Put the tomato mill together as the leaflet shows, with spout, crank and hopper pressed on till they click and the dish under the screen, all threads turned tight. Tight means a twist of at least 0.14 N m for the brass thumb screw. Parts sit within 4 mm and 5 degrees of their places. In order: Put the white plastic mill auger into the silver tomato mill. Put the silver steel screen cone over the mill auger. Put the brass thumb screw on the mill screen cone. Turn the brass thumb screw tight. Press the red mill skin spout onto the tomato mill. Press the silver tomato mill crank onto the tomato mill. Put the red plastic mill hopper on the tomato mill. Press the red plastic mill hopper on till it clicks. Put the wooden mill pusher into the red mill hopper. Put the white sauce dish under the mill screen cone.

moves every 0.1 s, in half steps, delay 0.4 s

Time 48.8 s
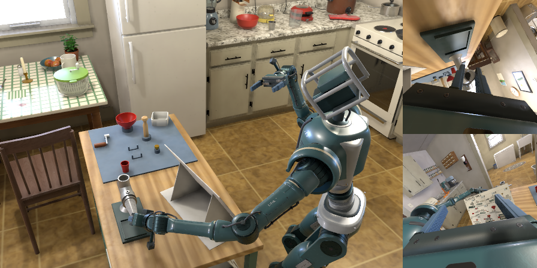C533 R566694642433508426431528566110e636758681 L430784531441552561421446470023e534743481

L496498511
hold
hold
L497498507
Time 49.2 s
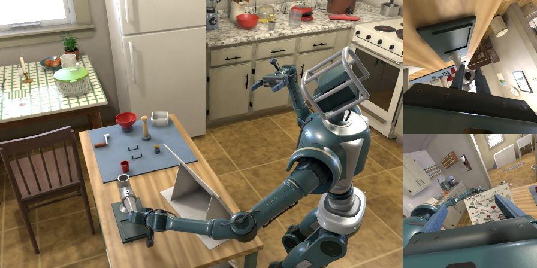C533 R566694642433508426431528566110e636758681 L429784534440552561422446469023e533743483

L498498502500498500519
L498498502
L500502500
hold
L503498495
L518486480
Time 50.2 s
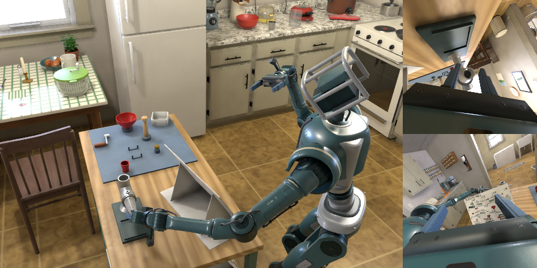C533 R566695642433508426431529566110e636758681 L429783534440552561422446469042e533742483

L477408499
L469402501
L469402501
L471402500
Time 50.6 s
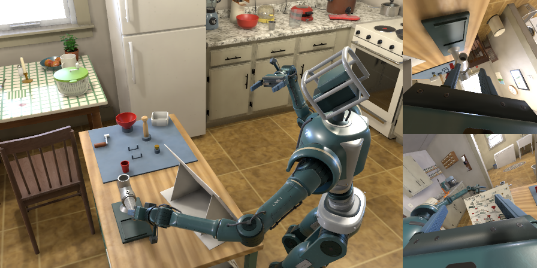C533 R566694642433508426431529566110e636758681 L433770528440552561422446469042e537736472

L469400501
L470402502
L470402502
L469400501
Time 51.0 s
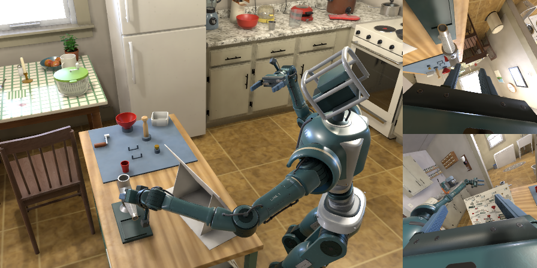C533 R566694642433508426431529566110e636758681 L426749528440552561422446469042e532729476

L469404499
L477426499
L486452501
L492478500
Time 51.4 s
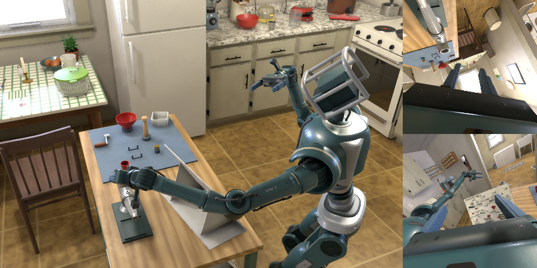C533 R566694642433508426431529566110e636758681 L420727528440552561421446469042e525720485

L496494499
hold
L500500500
hold
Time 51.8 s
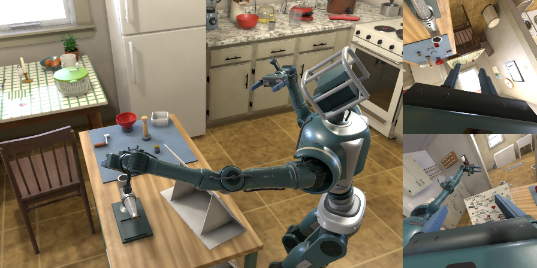C533 R566694642433508427431529566110e636758681 L416713528441552562421447469042e521705499

hold
L500500500
R500490500e500490500 L500490500e502494498
R500474500e500474500 L500474500498500500500e500476498
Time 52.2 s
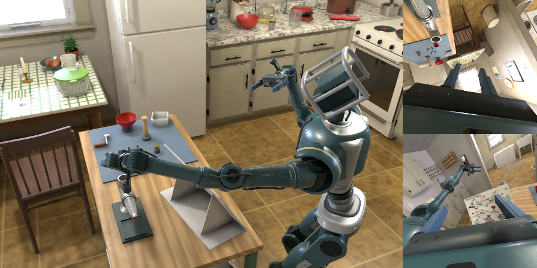C533 R566694642433508426431529566110e636758681 L415713528440552561421447469042e520704500

R500460500e498460500 L500460500e500460500
R500452500e498452502 L500452500e501452504
R500452500e498452502 L500452500e499452504
R500458500e502458500 L500458500e500458500
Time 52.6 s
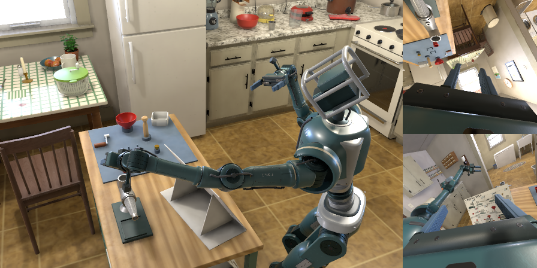C533 R566693642433508426431529566110e636757681 L415711528440552561422446469042e521703500

R500472500e503470495 L500472500e501472494
L498488500e503488495
Le502498500
hold
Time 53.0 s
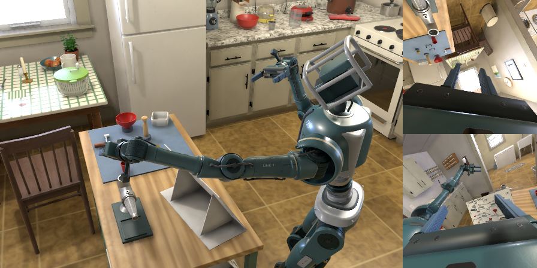C533 R566682642433508426431528566110e635747681 L415701528440552561422446469042e520694500

hold
hold
B501500499
B506497493
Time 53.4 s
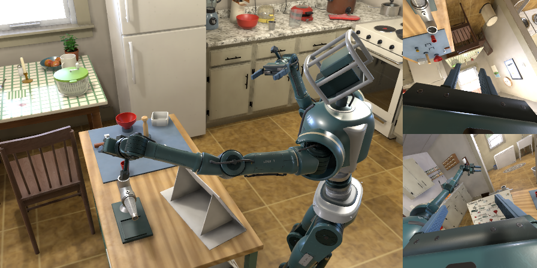C533 R566680642433508426431529566110e636743680 L415699528440552561422446469042e520690500

L500500500 B516492482
L499500504500500500500 B527486469
B536481458
B544477448
B550474441
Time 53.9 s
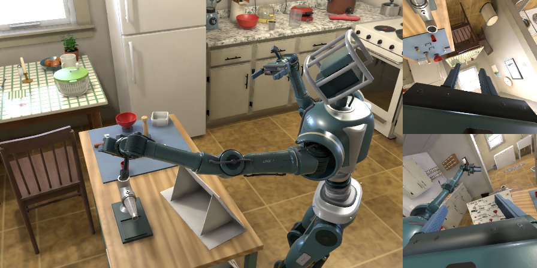C533 R566680642432508427431528567110e636743681 L415698530441552561421446470042e519690501

B554471437
B556469434
B557469432
B555470434
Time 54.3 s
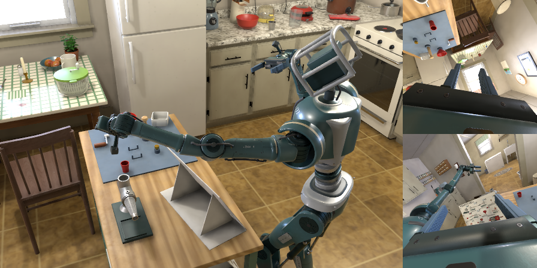C533 R568680665424508436440528575110e642743694 L403698572449552568418446479042e504690530

B551473439
B545476447
B538480455
B529485465
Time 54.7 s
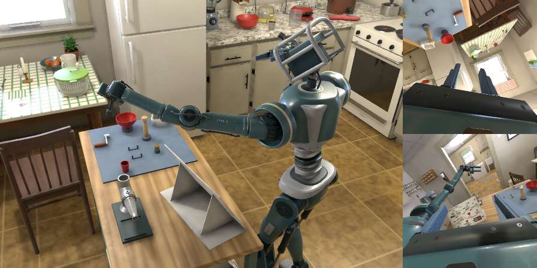C533 R575680700412508453456529585110e654743714 L396699642463552577416446496042e486690581

B519490476
B509495489
hold
hold
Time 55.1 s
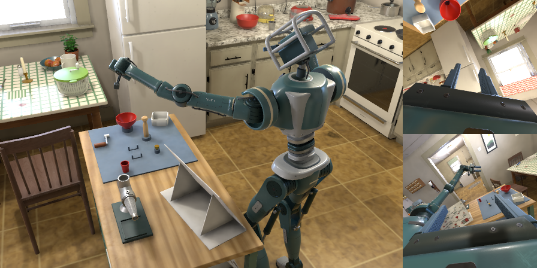C533 R587680729406508468471529591110e667743728 L400699701477552582416446511042e479690625

hold
hold
L514536491489496494510
L529574475477494491500
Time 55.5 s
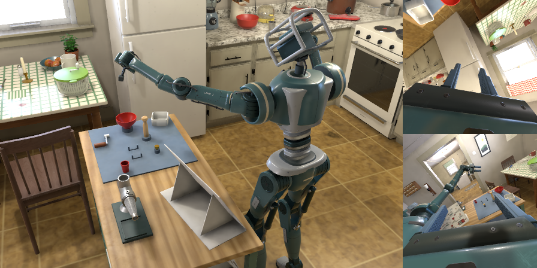C533 R591680735404508472475529593110e671743731 L403698716480552583417446514042e478690637

L535596466471492488500
L539600465468492486500
L544604466466492487500
L545608462466490485500
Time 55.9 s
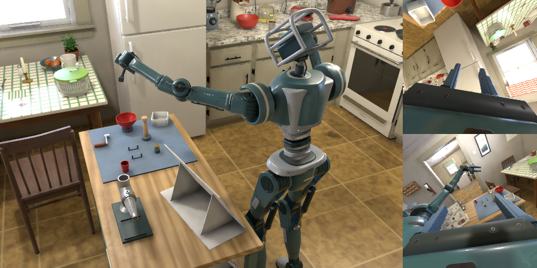C533 R591680735404508472475529593110e671743731 L405701715480555581416448515047e477693634

L542606460466490485500
L543602462466492487500
L543602464466492487500
L544604460466490485500
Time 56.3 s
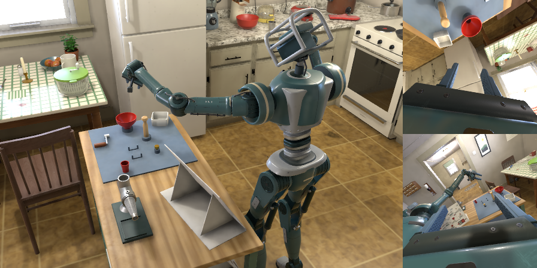C533 R591680735404508472475529593110e671743731 L413722707481574565411460520052e475702622

L544600460466490485500
L545600462466490485500
L545600463466490487500
L543598462466490487500
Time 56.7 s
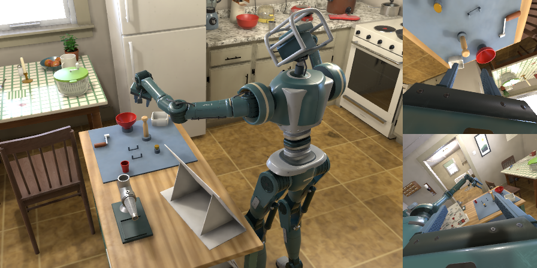C533 R591680735404508472475529593110e671743731 L423745699486589542406475521052e475707616

L539586465471492488500
L527560476479496490500
L515532486489498494500
L507512494
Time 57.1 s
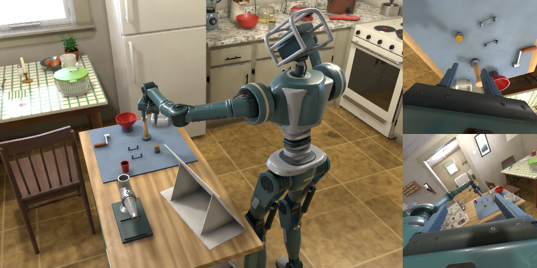C533 R591680735404508472475529593110e671743731 L434770689494599514402492517052e476714618

hold
L500500500
hold
hold
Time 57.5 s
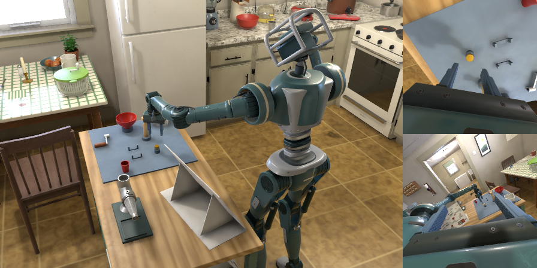C533 R591680735404508472475529593110e671743731 L439782684500600501401500515052e477716620

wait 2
L498516502
L498534502
L499556504498500500500
L497568505
L499566504
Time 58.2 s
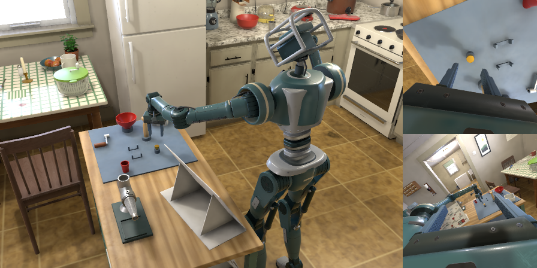C533 R591680735404508472475529593110e671743731 L439782684500600501401500515052e477717621

L498556502
L500542500
L500530500
L498516500
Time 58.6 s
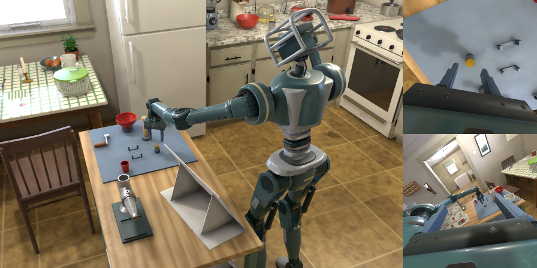C533 R591680735404508472475529593110e671743731 L439793685500600499401500515052e479721624

hold
hold
L500498500500500500460
L500500500500500500460
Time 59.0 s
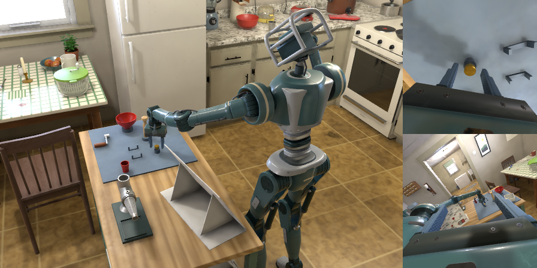C533 R591680735404508472475529593110e671743731 L438803685500600499401500515052e481725628

L500500500500500500460
L500500500500500500460
L500500500500500500467
L500500500
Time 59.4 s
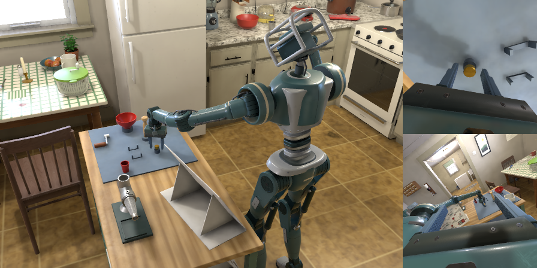C533 R591680735404508472475529593110e671743731 L438804685500600499401500515051e481725628

hold
hold
hold
hold
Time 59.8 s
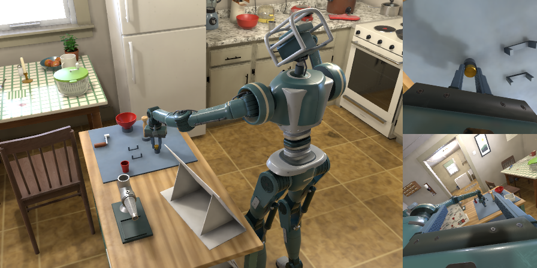C533 R591680735404508472475529593110e671743731 L438804685500600499401500515024e481725628

L500500498
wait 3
L500472500
L500442498
L500418498
L500408500
L500402500
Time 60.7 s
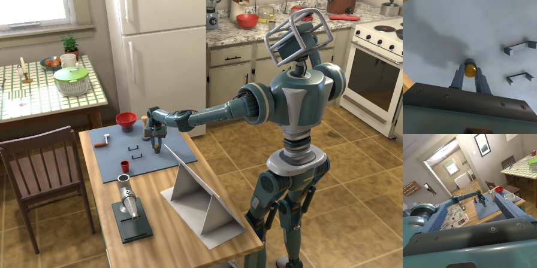C533 R591680735404508472475529593110e671743731 L439803685500600499401500515024e481725628

L500402500
L502402500
L500402500
L500400500
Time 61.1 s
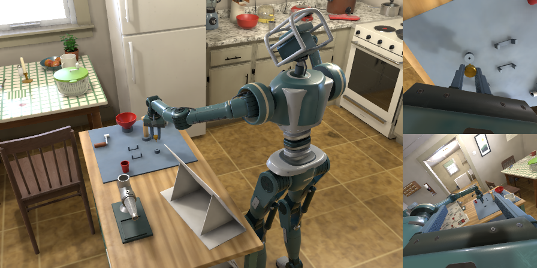C533 R591680735404508472475529593110e671743731 L438785685499600500401500515024e478719623

L500400500
L500402500
L500402500
L500404500
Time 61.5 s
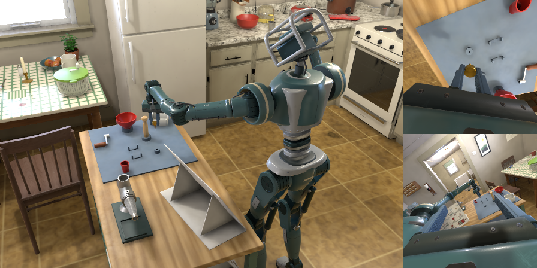C533 R591680735404508472475529593110e671743731 L438763685500600500401500515024e476711620

L500402500
L500402500
L500404500e504446520
L500426500e505450513
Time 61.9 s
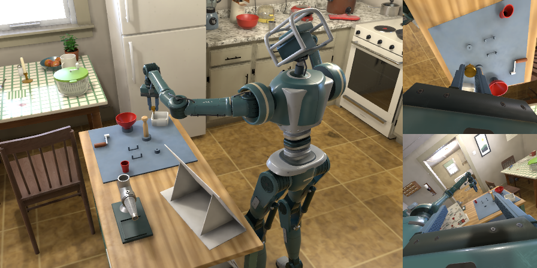C533 R591680735404508472475529593110e671743731 L438741685500600500401500515024e475704621

L500452500e504464509
L500478500e501480506
hold
hold
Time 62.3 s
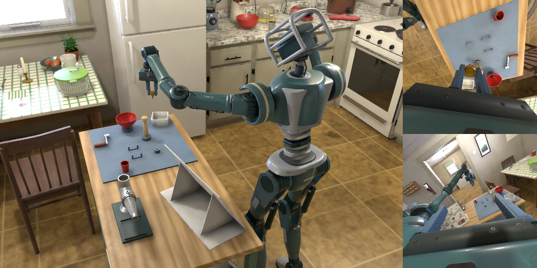C533 R591680735404508472475529593110e671743731 L438720685500600500401500515024e476694626

hold
B499500500
B495500499
B489499496
B481498493
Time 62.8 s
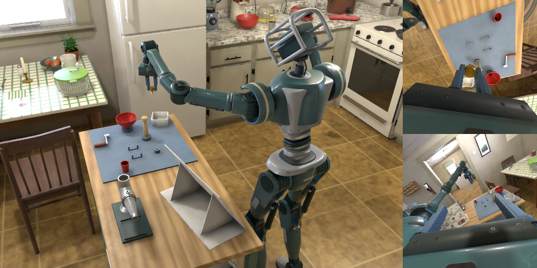C533 R591680735404508472475529593110e671743731 L438716685500600500401501515024e476689627

L504498499500500502500 B472496490
B465496487
L502498498 B458495485
B452495483
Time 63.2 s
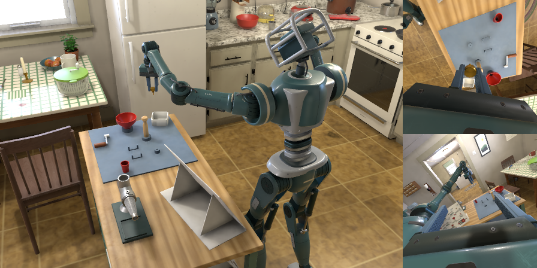C533 R593680732404508473476529593110e672743729 L440716684501600500401501516024e477689626

L500498498 B447494481
B442494478
B438493477
B434493476
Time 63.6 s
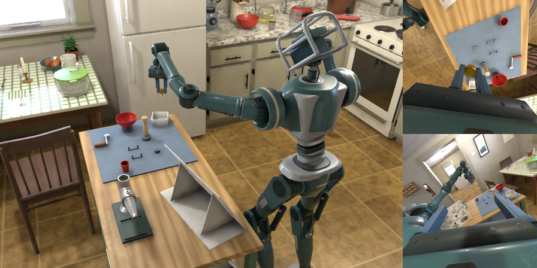C533 R608680720403508477480529594110e685743715 L453716677500600500402500520024e486689618

B432493475
B430493474
B430493475
B430493475
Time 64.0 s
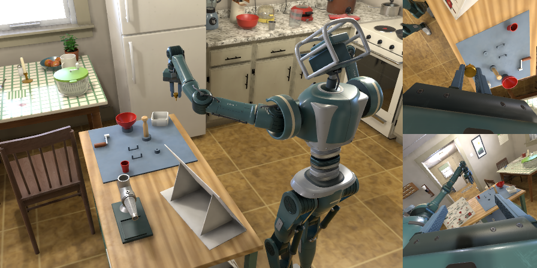C533 R629680698402508483486529595110e705743689 L471716666500600500403500526024e500689606

B432493475
B435493475
B439493477
B442493479
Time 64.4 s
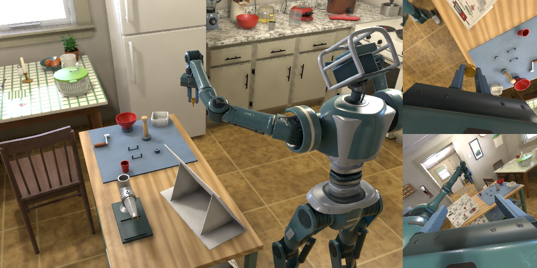C533 R652680671401508491494529596110e726743656 L492716651500600500406500534024e516689589

B446494481
B452495483
B459496485
B467496487
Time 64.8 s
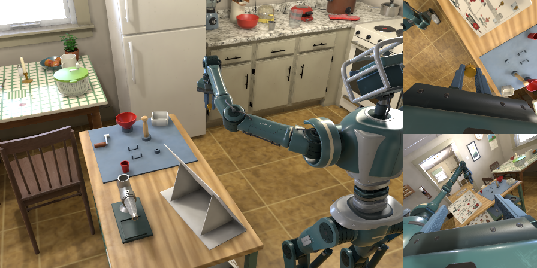C533 R671680644400508498501529596110e745743623 L510716636500600500409500540024e530689572

B473497490
B481498493
B489498496
B495500498
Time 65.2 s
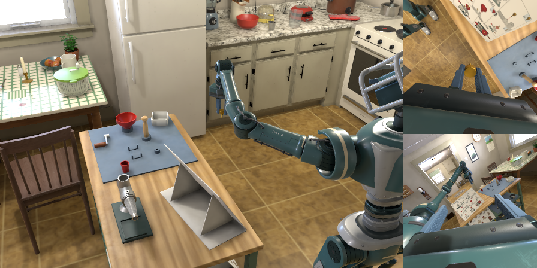C533 R683680624400508503506528596110e757743598 L523716625500600500411500545024e539689559

B494503497
B485509494
B474514489
B465519485
